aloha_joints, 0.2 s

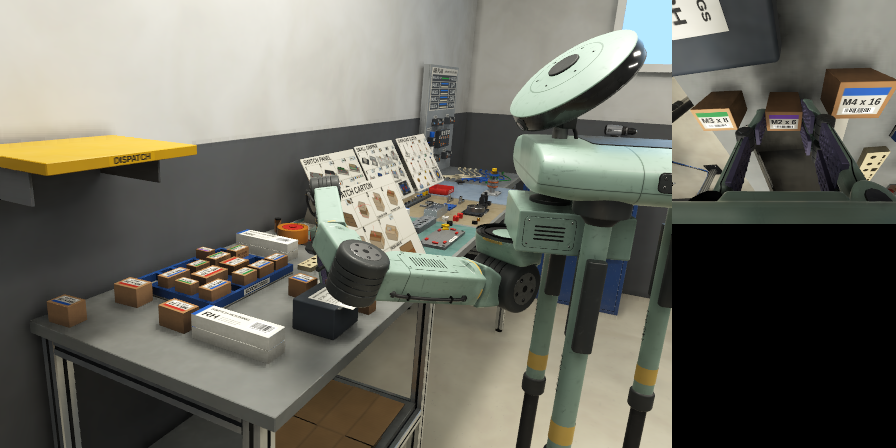R joints -44 99 74 115 67 91 -139, 614 -153 60, -9 -19 -98, 90 -43 0, 41. Torso joints 592. Base. Camera 381 1099 553, 18 -95 -26, -98 -19 4
[-0.770, 1.727, 1.290, 2.009, 1.165, 1.595, -2.427, 0.34, 0.592, 0.000, 0.000, 0.000]

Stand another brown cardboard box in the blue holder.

[-0.753, 1.762, 1.223, 1.952, 1.111, 1.656, -2.418, 0.27, 0.593, 0.000, 0.000, 0.000]
